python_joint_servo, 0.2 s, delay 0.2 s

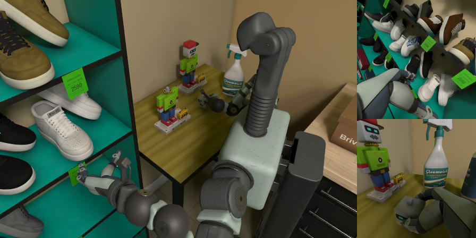R joints 55 88 68 127 -65 88 -43, 372 -508 58, 72 -25 -64, -32 -95 0, 42, tips 13 12 104, 19 66 105, 5 66 105, -8 35 48. L joints 148 104 99 139 72 -13 41, 376 303 436, 55 -82 -12, -77 -56 30, 81, tips 13 10 103, 18 -89 104, 3 -89 105, -11 -90 102. Torso joints 817. Base. Camera 8 647 986, 31 -68 -66, -91 -42 1
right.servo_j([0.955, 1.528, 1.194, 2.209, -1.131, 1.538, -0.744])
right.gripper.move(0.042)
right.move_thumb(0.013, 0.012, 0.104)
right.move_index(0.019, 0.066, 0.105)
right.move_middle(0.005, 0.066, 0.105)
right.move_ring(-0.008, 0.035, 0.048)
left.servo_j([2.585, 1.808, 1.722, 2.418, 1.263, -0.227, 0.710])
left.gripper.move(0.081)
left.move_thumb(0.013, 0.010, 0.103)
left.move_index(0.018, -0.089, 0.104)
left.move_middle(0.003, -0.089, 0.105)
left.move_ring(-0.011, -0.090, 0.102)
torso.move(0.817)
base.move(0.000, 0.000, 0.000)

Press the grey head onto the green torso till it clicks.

right.servo_j([1.282, 1.702, 0.908, 2.339, -0.877, 1.337, -0.686])
right.gripper.move(0.027)
right.move_thumb(0.017, 0.054, 0.088)
right.move_index(0.018, 0.043, 0.099)
right.move_middle(0.004, 0.044, 0.098)
right.move_ring(-0.009, 0.036, 0.047)
left.servo_j([2.581, 1.823, 1.712, 2.428, 1.253, -0.220, 0.703])
torso.move(0.822)
